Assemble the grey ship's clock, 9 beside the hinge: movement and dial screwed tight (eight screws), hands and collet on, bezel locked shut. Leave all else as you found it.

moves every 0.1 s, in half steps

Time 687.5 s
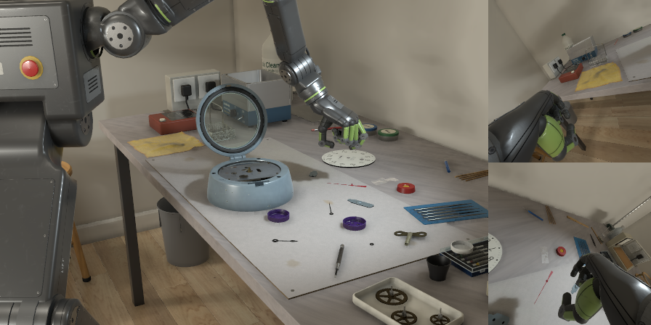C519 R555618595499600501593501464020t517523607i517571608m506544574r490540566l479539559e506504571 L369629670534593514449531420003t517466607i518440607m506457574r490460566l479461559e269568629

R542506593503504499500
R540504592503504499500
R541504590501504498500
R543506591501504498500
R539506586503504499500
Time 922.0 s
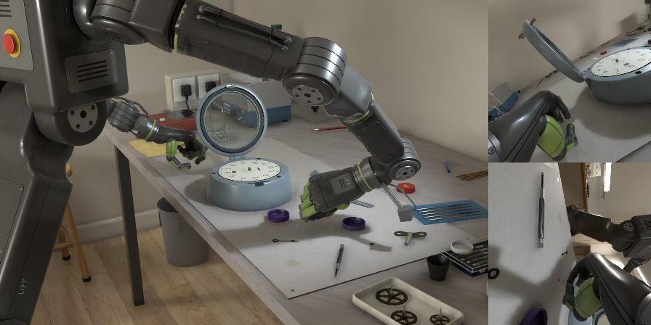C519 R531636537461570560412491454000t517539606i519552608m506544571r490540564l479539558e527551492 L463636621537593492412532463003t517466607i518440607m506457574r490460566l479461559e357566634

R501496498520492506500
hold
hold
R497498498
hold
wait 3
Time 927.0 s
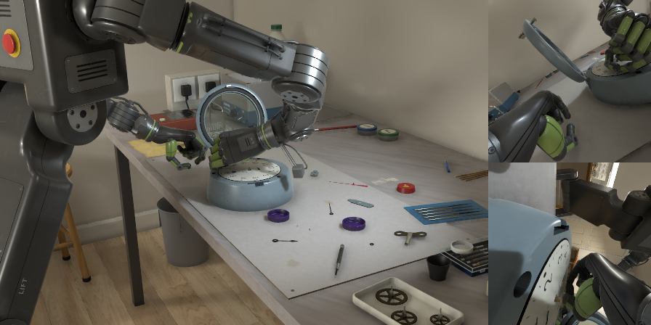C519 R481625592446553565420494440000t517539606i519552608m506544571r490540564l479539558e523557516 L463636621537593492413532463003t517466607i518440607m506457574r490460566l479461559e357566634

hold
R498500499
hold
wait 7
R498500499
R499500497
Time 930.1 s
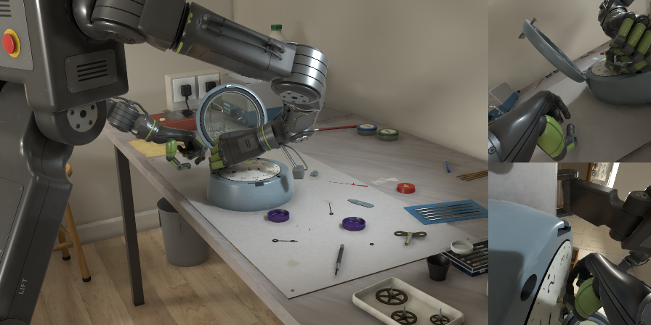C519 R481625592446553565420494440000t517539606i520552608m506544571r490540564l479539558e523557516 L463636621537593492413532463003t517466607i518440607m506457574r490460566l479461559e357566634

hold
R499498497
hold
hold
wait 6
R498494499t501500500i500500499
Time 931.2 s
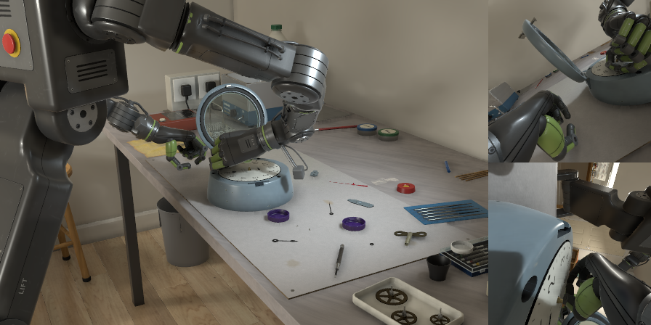C519 R481625592446554565420494440000t517539606i520552608m506544571r490540564l479539558e523557516 L463636621537593492413532463003t517466607i518440607m506457574r490460566l479461559e357566634

R501488496499502497500t500498500i499503500m500500501r500500501l500500501
R516482484491504492500t500496500i499506500m500500502r500500502l500500502
R530480470480506487500i499507500m500500502
R538482461473508482500m500500502
R538484458473508479500
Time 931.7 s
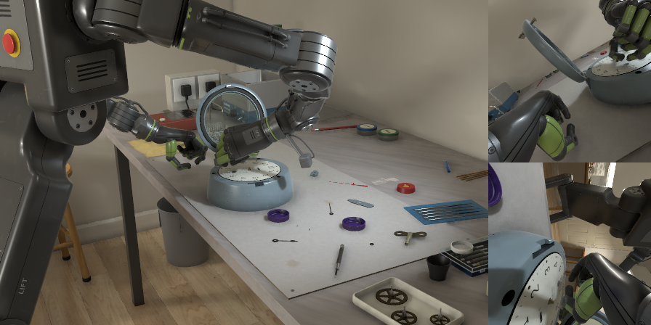C519 R487622586455566560417494444001t517536606i518559607m506544574r490540565l479539559e527550511 L463636621537593492413532463003t517466607i518440607m506457574r490460566l479461559e357566634

R539486459471508478500
R538486461470508480500
R540488462472508481500
R541490460471508483500e508462498
R539490459468508483500
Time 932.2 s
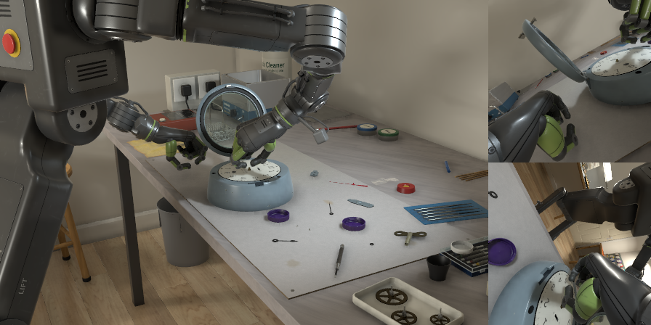C519 R499620575473587542412495453001t517535606i518560608m506544574r490540566l479539560e530538507 L463636621537593492413532463003t517466607i518440607m506457574r490460566l479461559e357566634

R541492460468508483500
R541494460469508484500
R541494460469510484500
R541496460468510486500
R539496463470508487500
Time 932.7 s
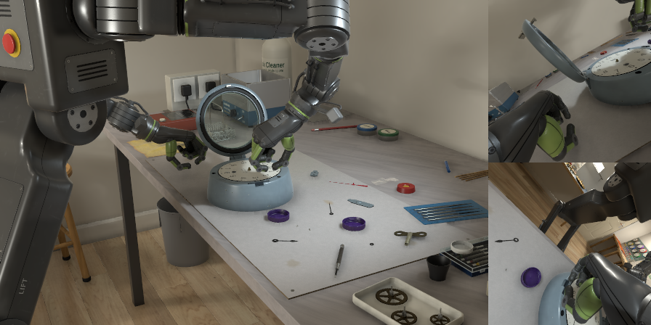C519 R511619563488598516408495462002t517535606i518560608m506544574r490540566l479539560e531532507 L463636621537593492413532463003t517466607i518440607m506457574r490460566l479461559e357566634

R523496477481504489500
hold
hold
hold
hold
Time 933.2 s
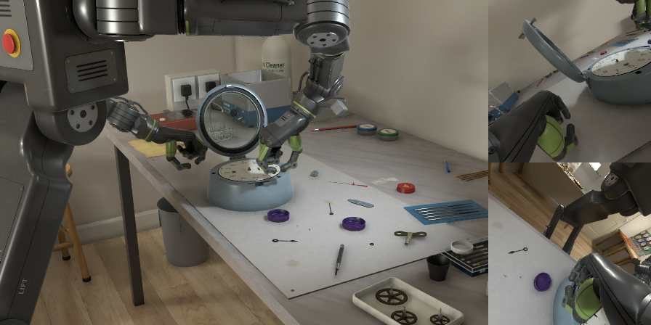C519 R514619559493599508407496464002t517535606i518560608m506544574r490540566l479539560e531531508 L463636621537593492413532463003t517466607i518440607m506457574r490460566l479461559e357566634

R519498465491502496500
R541500431480504494500
R547502418477504492500
R547508423477504492500
R540536440477504492500e498526503
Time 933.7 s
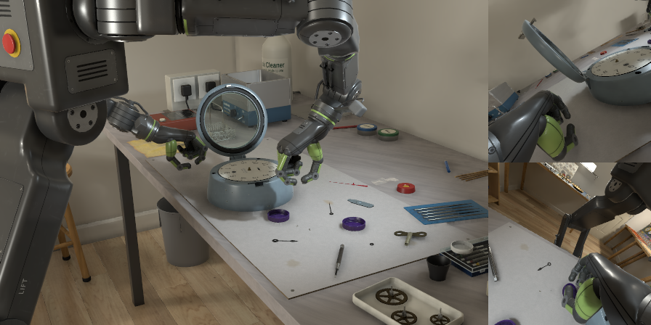C519 R526621541499599490405496468002t517535606i518560608m506544574r490540566l479539560e532530502 L463636621537593492413532463003t517466607i518440607m506457574r490460566l479461559e357566634

R532566459477502492500
R525580473478500493500
R518576481483500493500
R502556489
R492534497498500496500
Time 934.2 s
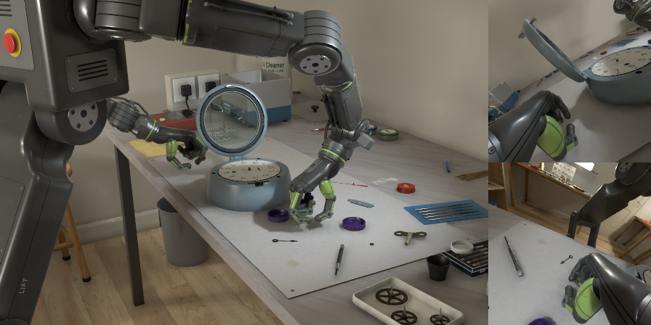C519 R531640535503597475405495470002t517535606i518560608m506544574r490540566l479539560e529543511 L463636621537593492412531463003t517466607i518440607m506457574r490460566l479461559e357566634

R490514501
hold
R498498499
hold
hold
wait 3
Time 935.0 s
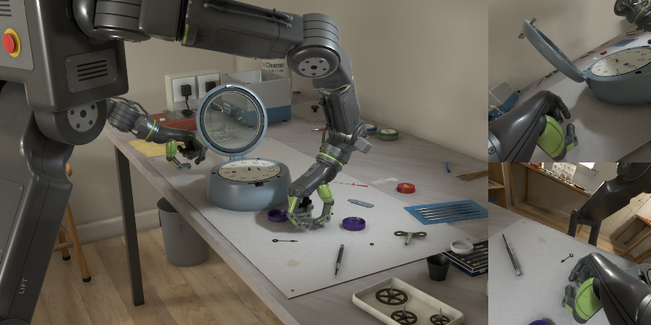C519 R530642535504597475405496470002t517535606i518560608m506544574r490540566l479539560e528544512 L463636621537593492412532463003t517466607i518440607m506457574r490460566l479461559e357566634

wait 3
R497500501500502500500t500501500i500499500
R494500501m500500498r500500499l500500499
R492502502500504500500m500500499r499500500
R492502502500504500500m500500499r500500499
R494502501500504500500m500500499r500500499l500500499
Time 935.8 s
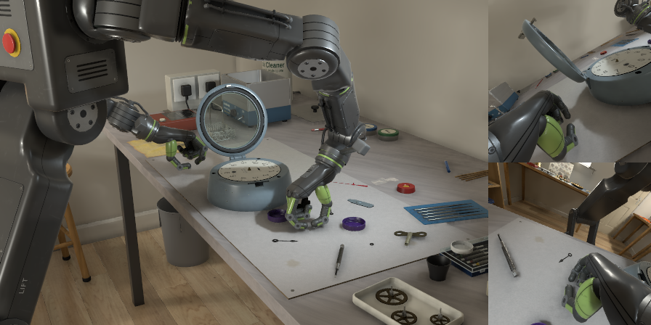C519 R529643536503597475404496472000t518536606i518559608m506544573r490540565l478539559e528545512 L463636621537593492413532463003t517466607i518440607m506457574r490460566l479461559e357566633

R494502501500504500500
Rm500500499r500500499
Rm500500499l501500499
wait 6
R498498499
hold
hold
hold
hold
hold
R498500499
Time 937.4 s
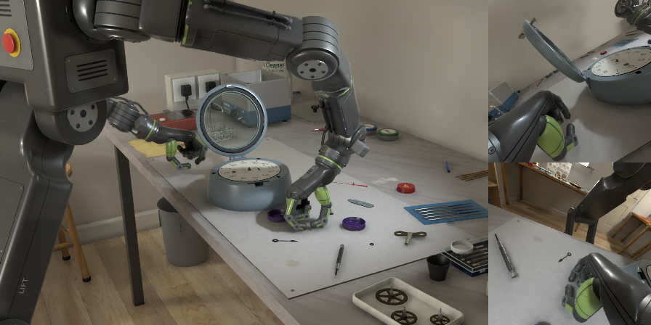C519 R529643536503597475404496474000t518536606i518559607m506544571r490540564l479539557e528545512 L463636621537593492412532463003t517466607i518440607m506457574r490460566l479461559e357566634

hold
hold
hold
hold
hold
hold
hold
hold
R497500501
hold
hold
R498498499
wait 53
R498500499
hold
hold
hold
hold
hold
hold
hold
hold
hold
hold
R496496499
hold
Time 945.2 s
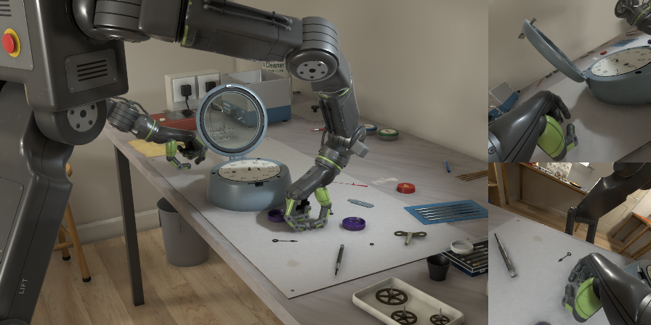C519 R529643536503597475404496474000t518537606i518559607m506544571r490540564l479539557e528546512 L463636621537593492412532463003t517466607i518440607m506457574r490460566l479461559e357566633

R498494499
R498492499
R498490499t500503501i500496501m500500503r500500503l500500502
hold
Ri501495500r500500502
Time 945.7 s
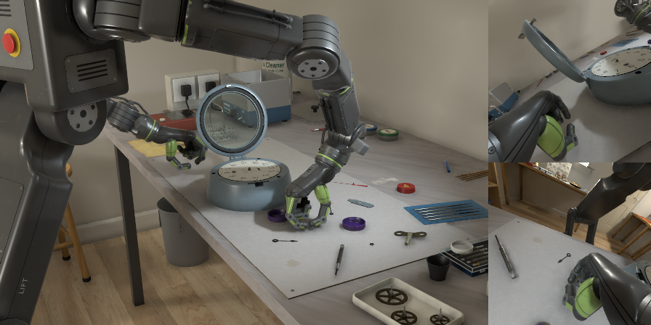C519 R529642536503597475404496474000t518539607i519555609m506544574r490540566l479539559e528545512 L463636621537593492413532463003t517466607i518440607m506457574r490460566l479461559e357566634

Rt500503500i501495499
Rt500504500
Rt500500499i500499499
Rt500501499i500498499m500500499r500500499l500500499
Rm500500498r500500498
Rm500500498l500500499
Rm500500498r500500498l500500499
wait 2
Rt500501499i500499499
Rt500499500i500502500m500500501r500500501l501500501
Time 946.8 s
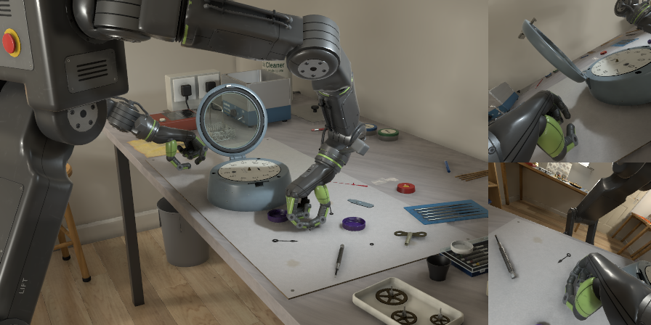C519 R529642536503597475404496474000t517540606i519552608m507544571r490540563l478539558e528545512 L463636621537593492413532463003t517466607i518440607m506457574r490460566l479461559e357566634

Rt500497500i499505500m500500502r500500502
R498498499t500496500i499505500l500500502
Rt500497500m500500502r500500502
hold
hold
R498500499
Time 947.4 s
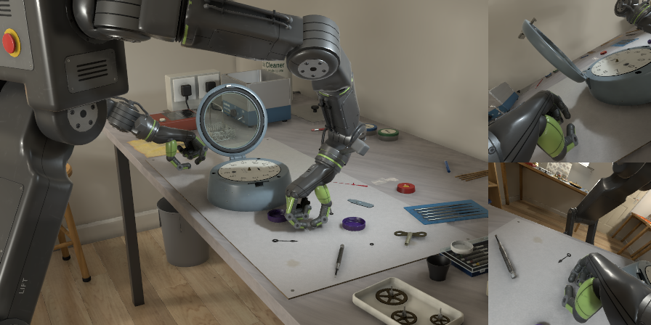C519 R529642536503597475404496474000t517536607i518558608m507544574r490540566l478539560e528545512 L463636621537593492412532463003t517466607i518440607m506457574r490460566l479461559e357566634

R498502499
R497502501
R497502501
hold
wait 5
Rt500505500i501495500
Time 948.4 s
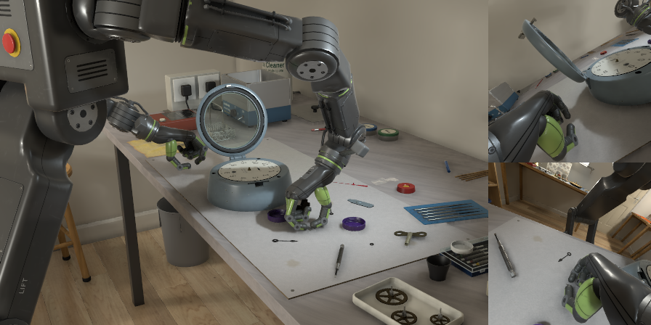C519 R529643536503597475404496474000t518536606i518558608m507544574r490540566l478539560e528546512 L463636621537593492413532463003t517466607i518440607m506457574r490460566l479461559e357566633

hold
Ri501495500
Rt500503500
Rt500500499i500499499r500500499
Rt500501499i500498498m500500498r500500498l501500498
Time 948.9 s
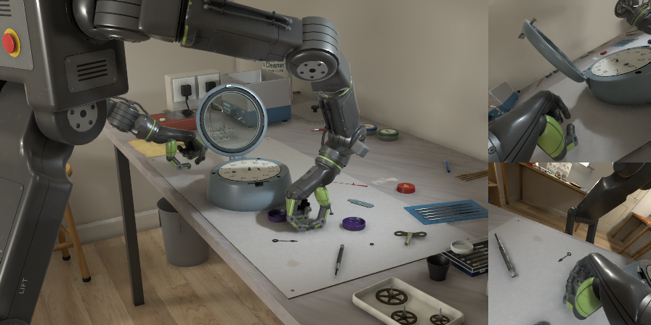C519 R529643536503597475404496474000t518540606i519553608m507544574r490540566l478539560e528546512 L463636621537593492413532463003t517466607i518440607m506457574r490460566l479461559e357566633

Ri500497498m500500497r500500497
Rm500500497l500500497
Rm500500497r500501498
Rl500501498
Rr499501498
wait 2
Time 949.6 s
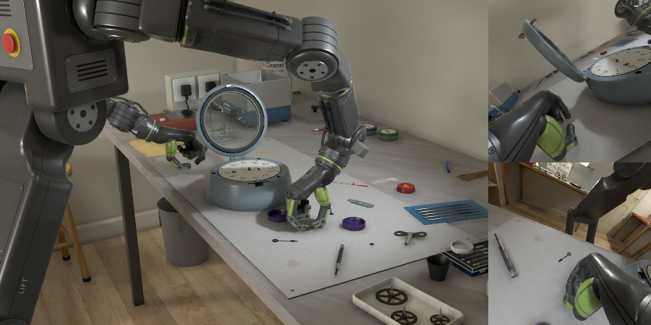C519 R529643536503597475404496474000t518540606i519553608m507544570r490541561l479540555e528546512 L463636621537593492413532463003t517466607i518440607m506457574r490460566l479461559e357566633

hold
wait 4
R498496499i500498499r500500501l500499501
R498492499
R498490499m500500501
R498492499
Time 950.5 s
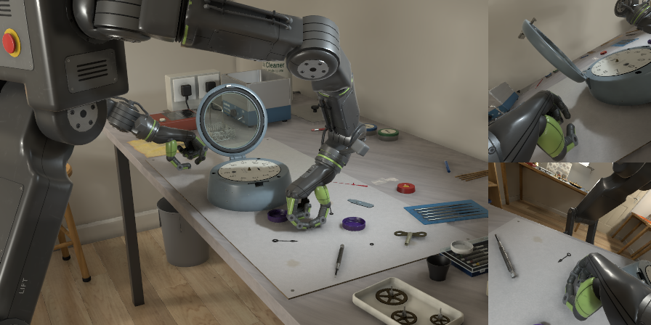C519 R529642536503597475404496474000t518540606i519553608m507544570r490541562l478539556e528545512 L463636621537593492412532463003t517466607i518440607m506457574r490460566l479461559e357566633

Rt500501500
hold
Rr500500501
hold
hold
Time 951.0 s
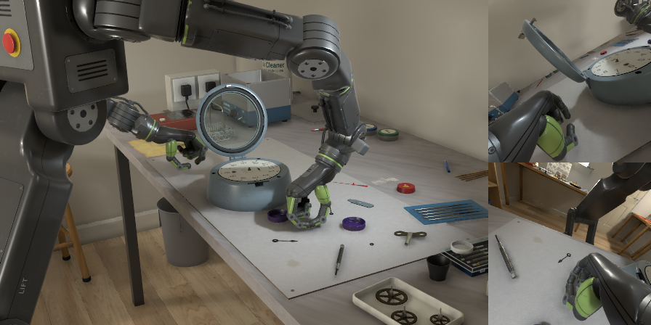C519 R529642536503597475404496474000t517540606i519552608m507544570r490541563l478539557e528545512 L463636621537593492412532463003t517466607i518440607m506457574r490460566l479461559e357566634

hold
hold
Rl501500501
R497496501
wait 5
R498494496514498507500
R499490494528496512500
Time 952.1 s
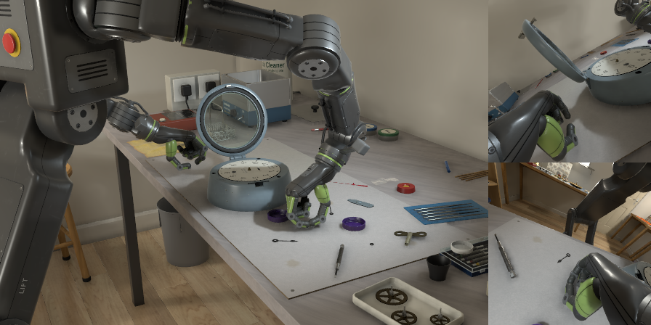C519 R529642536501598479404495473000t517540606i519552608m507544570r490541563l479539557e528544510 L463636621537593492413532463003t517466607i518440607m506457574r490460566l479461559e357566633

R500490493533496515500
R500490493533496515500
R499492494533494515500
R501492496533494515500
R499492494533496515500
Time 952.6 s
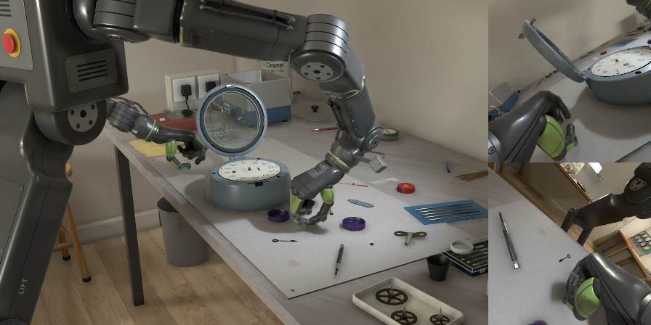C519 R529640536488599509406492466000t517540606i519552608m507544570r490541563l479539557e529543498 L463636621537593492412532463003t517466607i518440607m506457574r490460566l479461559e357566633

R499490494533496515500
R499492494533494515500
R499492497533494515500
R498494496533496515500
R499494494533496515500
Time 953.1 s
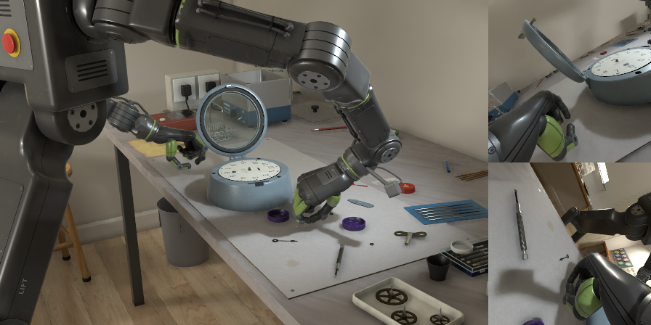C519 R528638536473588539409490459000t517540606i519552608m507544570r490541563l479539557e528546490 L463636621537593492412532463003t517466607i518440607m506457574r490460566l479461559e357566634

R498494496533494515500
R499494497533494515500
R499494497533494515500
R499494497530494513500
R497496498519498508500
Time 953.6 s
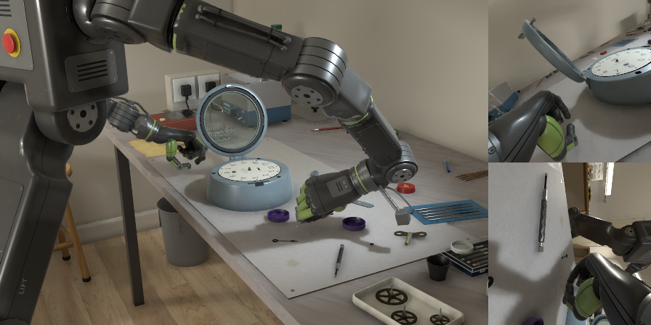C519 R528636536459568561413492451000t517540606i519552608m507544570r490541563l479539557e526552490 L463636621537593492412532463003t517466607i518440607m506457574r490460566l479461559e357566634

hold
hold
hold
hold
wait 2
R480474530500494500500
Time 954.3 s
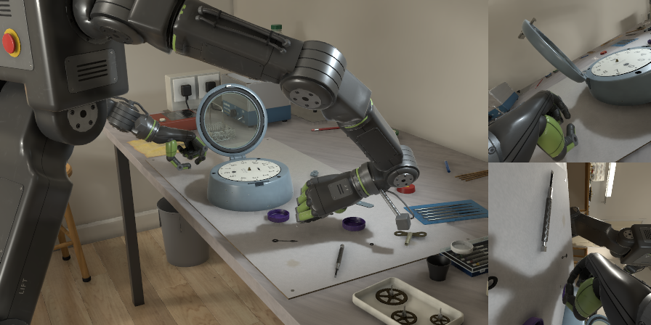C519 R528636536458566563413492451000t517540606i519552608m507544570r490541563l479539557e526552489 L463636621537593492412531463003t517466607i518440607m506457574r490460566l479461559e357566634

R463448559502490501500e515468510
R455438571503490502500
R454442568503492502500
R450450565502492501500
R443462563502494501500
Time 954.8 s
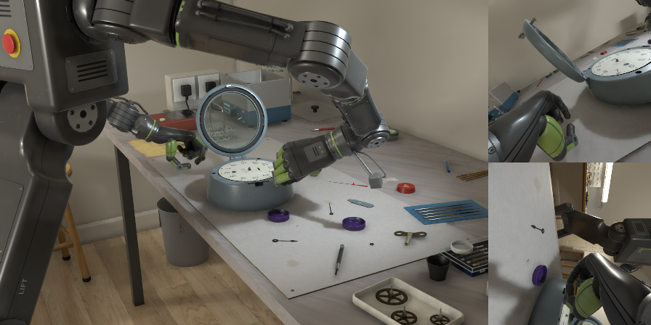C519 R515621555452564560418492443000t517540606i519552608m507544570r490541563l479539557e529545492 L463636621537593492412532463003t517466607i518440607m506457574r490460566l479461559e357566634

R433478557502496501500
R428492550
R425498548
R423500547
R424500545e499506533
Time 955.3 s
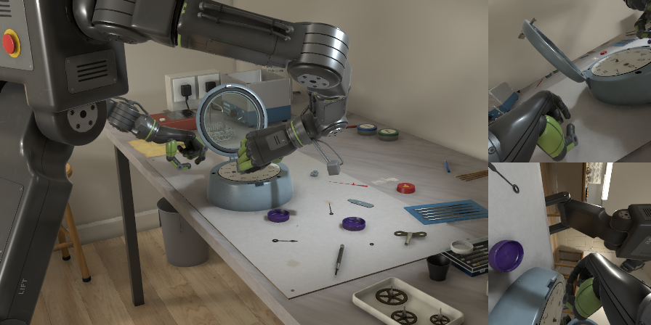C519 R496620569451564560419492442000t517540606i519552608m507544570r490541563l479539557e529546497 L463636621537593492412532463003t517466607i518440607m506457574r490460566l479461559e357566634

R427500545
R440504537
R456510526
R477514513
R493514503
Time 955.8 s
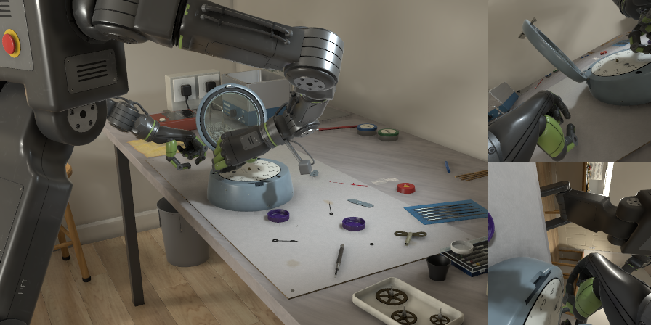C519 R484623577451564560419492442000t517540606i519552608m507544570r490541563l479539557e528549504 L463636621537593492413532463003t517466607i518440607m506457574r490460566l479461559e357566634

R499510497
hold
hold
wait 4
R500498500503500502500
R500500500504500505500
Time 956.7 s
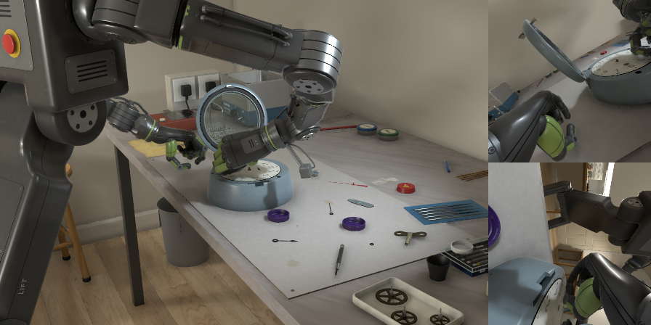C519 R484624577451562561419492442000t517540606i519552608m507544570r490541563l479539557e527550504 L463636621537593492413532463003t517466607i518440607m506457574r490460566l479461559e357566634

R500502500506502506500
R500504500507502507500
R500504500506500506500
R500502500506500506500
hold
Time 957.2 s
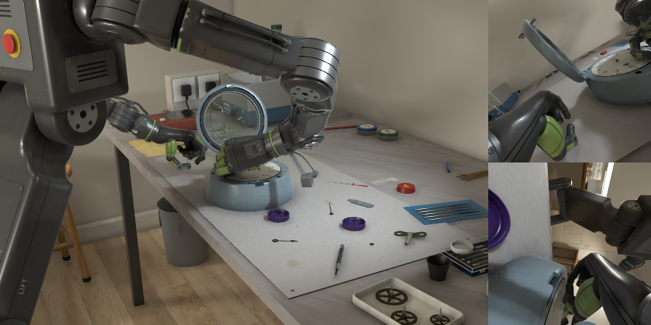C519 R485625577448556564419490443000t517540606i519552608m507544570r490541563l479539557e526553504 L463636621537593492413532463003t517466607i518440607m506457574r490460566l479461559e357566634

hold
hold
hold
hold
hold
hold
R497500498
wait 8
R497500501
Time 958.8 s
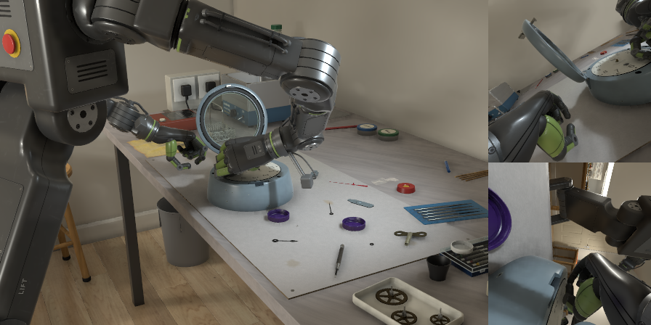C519 R485625577448556564419490443000t517540606i519552608m507544570r490541563l479539557e526553504 L463636621537593492413532463003t517466607i518440607m506457574r490460566l479461559e357566634

hold
R500498500
hold
hold
R498498499
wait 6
R498500499
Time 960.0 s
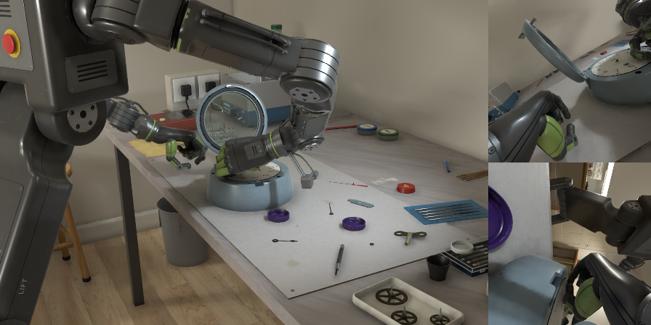C519 R485625577448556564419490443000t517540606i519552608m507544570r490541563l479539557e526553504 L463636621537593492413532463003t517466607i518440607m506457574r490460566l479461559e357566634

hold
hold
hold
hold
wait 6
R498500499
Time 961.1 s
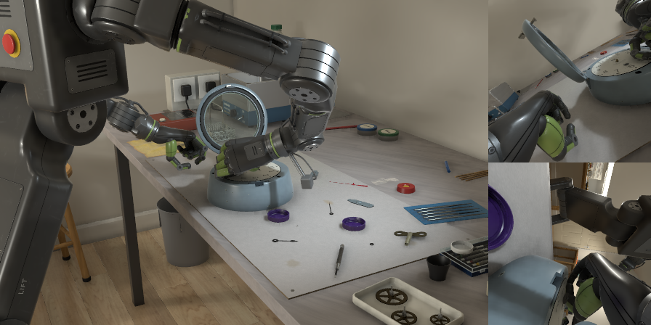C519 R485626577448556564419490443000t517540606i519552608m507544570r490541563l479539557e526554504 L463636621537593492413532463003t517466607i518440607m506457574r490460566l479461559e357566634

hold
hold
hold
hold
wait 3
R499500497
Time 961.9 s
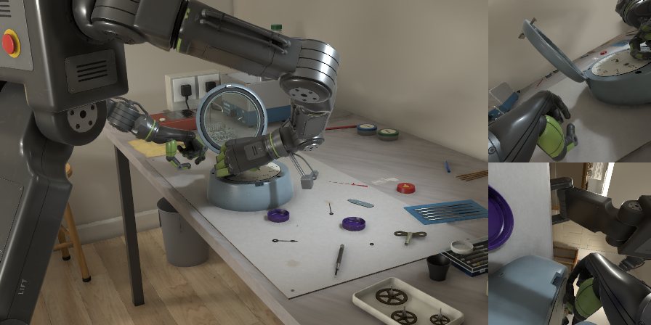C519 R485626577448556564419490443000t517540606i519552608m507544570r490541563l479539557e526554504 L463636621537593492413532463003t517466607i518440607m506457574r490460566l479461559e357566634

hold
R498498496
hold
hold
hold
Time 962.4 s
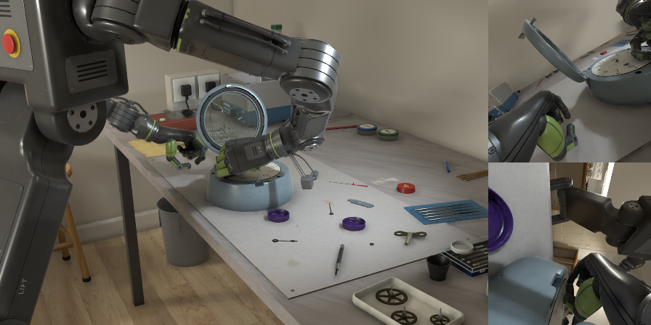C519 R485626577448556564419490443000t517540606i519552608m507544570r490541563l479539557e526554504 L463636621537593492413532463003t517466607i518440607m506457574r490460566l479461559e357566634

hold
hold
hold
hold
Ri500499500
Rt501500500i500499500
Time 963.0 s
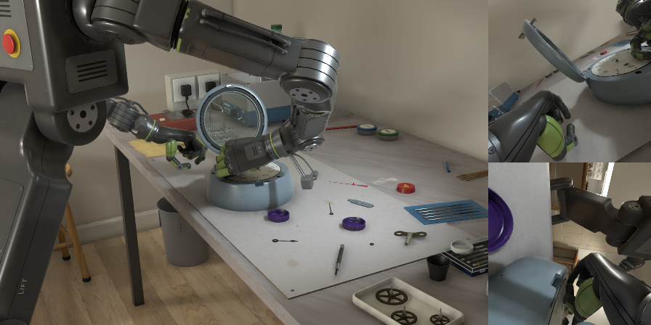C519 R485626577448556564419490443000t517540606i519552608m507544570r490541563l479539557e526554504 L463636621537593492413532463003t517466607i518440607m506457574r490460566l479461559e357566634

Rt500498500i500502500
Rt500495500i499505500
hold
hold
Ri500501500
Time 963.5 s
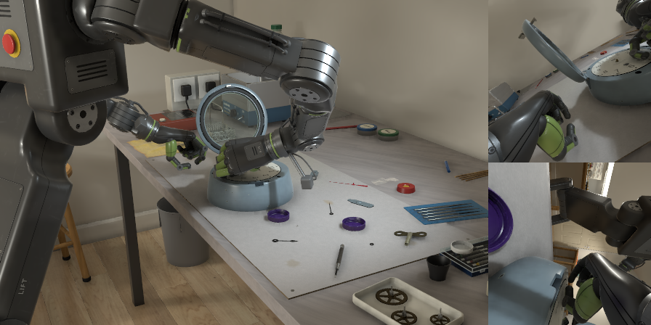C519 R485626577448556564419490443001t517535607i519557608m507544571r490541563l479539557e526554504 L463636621537593492413532463003t517466607i518440607m506457574r490460566l479461559e357566634

hold
Rt500499501
hold
Rt501498501
hold
hold
Rt501499500
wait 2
R498494499t501498500i500502500m500500502r500500501l500500501
R501488498498502499500r500500502l500500502
R513484492492508494500t500500501m499500502
R523482484482516488500t500501500m499500502r500499501
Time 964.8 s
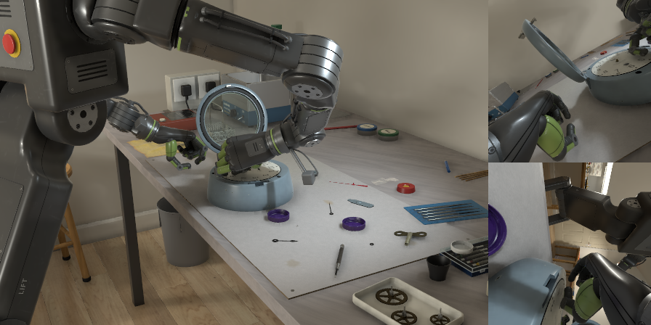C519 R487624576452560564416490447003t518533607i519559608m506544573r490541565l478539559e527552502 L463636621537593492413532463003t517466607i518440607m506457574r490460566l479461559e357566634

R529482481477520484500r500499501
R529484481477520484500m500500501
R531486482475520483500t500501500
R531488482475522483500
R531488482475522483500
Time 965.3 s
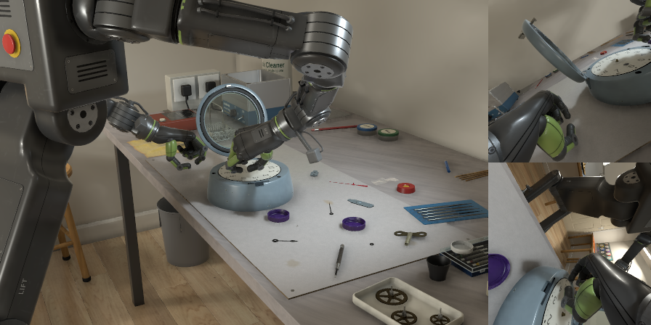C519 R497621570475580555406493467002t518535606i519559608m506544574r490540566l479539559e530541495 L463636621537593492413532463003t517466607i518440607m506457574r490460566l479461559e357566634

R529488481476520486500
R531490482473520489500
R531492482471520493500
R533494483469522496500
R533494483471522497500e504478512
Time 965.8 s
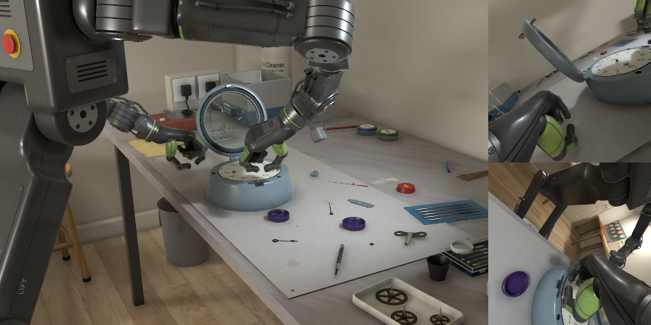C519 R506620565490593535401494488002t518535606i519559608m506544574r490540566l479539559e531535493 L463636621537593492413532463003t517466607i518440607m506457574r490460566l479461559e357566634

R533494483471520497500
R533494483471520497500
R531496482471520497500
R530496484473520497500
R517496489483512496500
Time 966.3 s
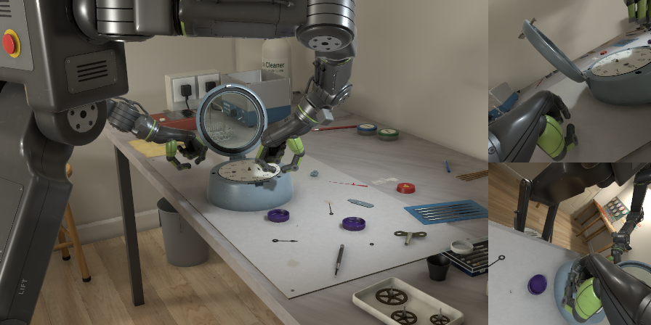C519 R515619560497599511400496508002t518535606i519559608m506544574r490540566l479539559e532531496 L463636621537593492412532463003t517466607i518440607m506457574r490460566l479461559e357566634

hold
hold
R497498501500500500500
hold
hold
Re498514492
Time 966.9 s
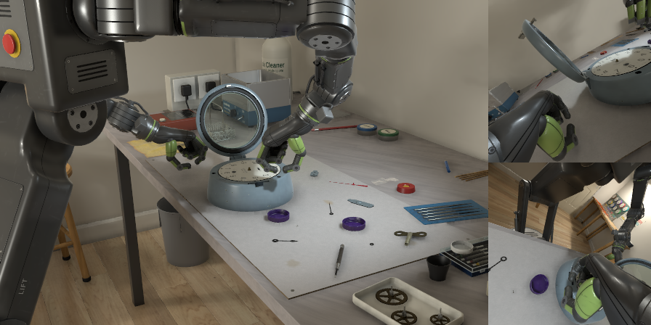C519 R516619560497599510400496508002t518535606i519559608m506544574r490540566l479539559e532530496 L463636621537593492412532463003t517466607i518440607m506457574r490460566l479461559e357566634

Re496532485
Re495536482
R498498499e494534484
Re493536486
Re492532487
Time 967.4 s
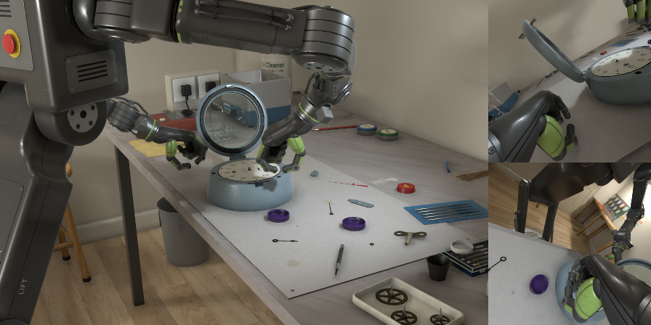C519 R516619560497599510400496508002t518535606i519559608m506544574r490540566l479539559e530539492 L463636621537593492413532463003t517466607i518440607m506457574r490460566l479461559e357566634

Re491536489
Re491534489
Re489534491
Re488536492
Re487538494
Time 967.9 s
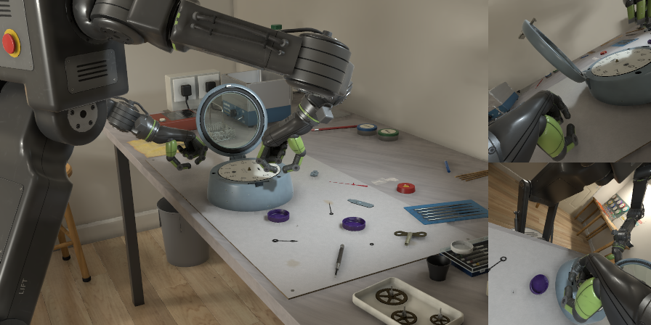C519 R516619560497599510400496508002t518535606i519559608m506544574r490540566l479539559e527548488 L463636621537593492413532463003t517466607i518440607m506457574r490460566l479461559e357566634

Re486538496
Re483538496
Re482540498
R497498501e481542499
Re480542501
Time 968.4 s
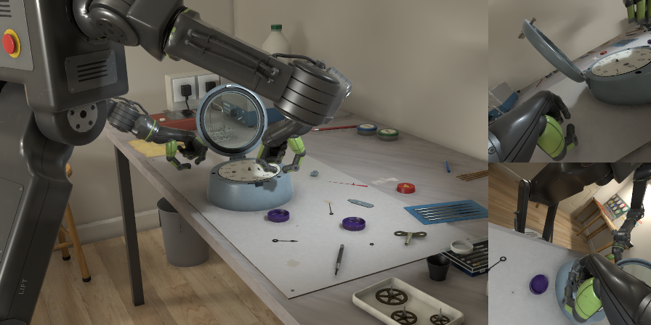C519 R516619560497599510400496508002t518535606i519559608m506544574r490540566l479539559e523559487 L463636621537593492412532463003t517466607i518440607m506457574r490460566l479461559e357566634

Re478542504
Re475544505
Re473546508
Re471546512
Re468546515
